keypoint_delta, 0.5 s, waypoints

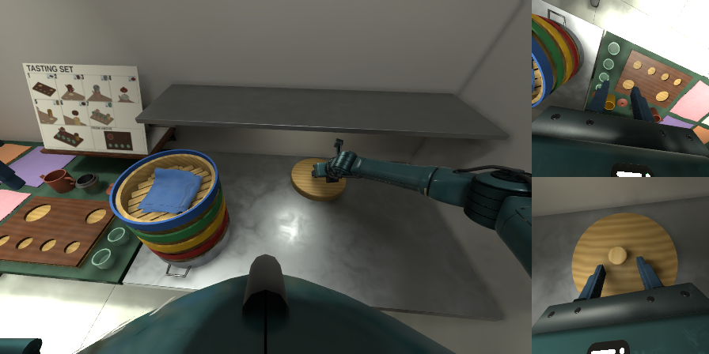R 219 539 546, -5 78 63, 100 -1 8, 56. L -512 281 256, 0 100 1, -100 0 -7, 38. Base. Head 0 46. Camera 610, 0 72 70, 100 0 0

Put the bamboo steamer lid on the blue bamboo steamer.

R498506518500501500500501500 L500500500 B500500500 E501500
